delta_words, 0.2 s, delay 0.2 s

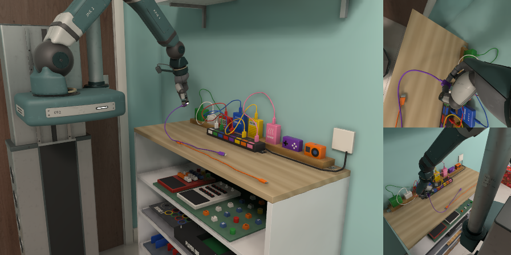R -26 246 1366, 22 88 -43, 7 43 90, 4, tips 18 33 106, 18 60 108, 7 45 63. Base. Camera 376, 0 24 97, 100 -1 0

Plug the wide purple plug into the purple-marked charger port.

R right 0 close 4t500506498i501493496m500500500 B602500499
